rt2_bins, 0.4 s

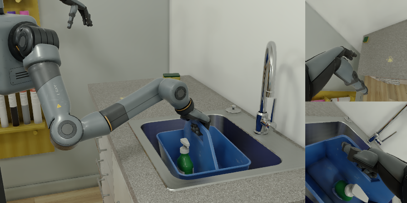R 413 -573 195, -2 4 -100, 92 -39 -3, 0, tips 95 65 75, 25 43 70, 6 40 64, -13 35 67. L 528 155 530, 0 0 -100, -100 0 0, 96, tips 17 13 122, 29 -106 123, 6 -107 125, -18 -107 121. Camera -530 -1178 716, 72 61 -32, 64 -77 -1

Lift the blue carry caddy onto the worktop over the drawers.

0 137 134 179 137 130 141 254 124 134 128 128 128 126 128 129 128 128 127 126 128 128 128 128 128 128 0 128 128 128 128 128 128 128 128 128 128 128 128
